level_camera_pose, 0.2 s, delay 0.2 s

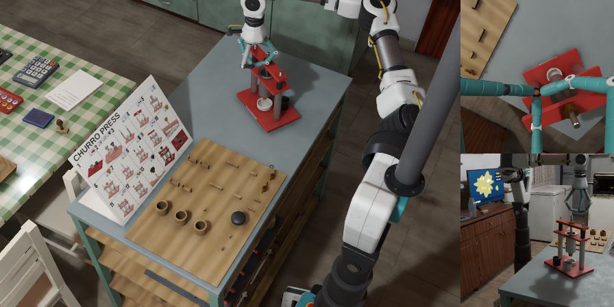R 73 1198 1308, 0 100 -1, 44 1 90, 9, tips 0 -11 167, 9 7 168, -10 5 168. Base. Camera 1461, 0 78 62, 100 0 0
R518799577500600499544501590009t500500500i500500500m500500500 B500500500

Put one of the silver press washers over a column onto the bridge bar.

R524791605500600500545500589000t500504498i495496497m506497497
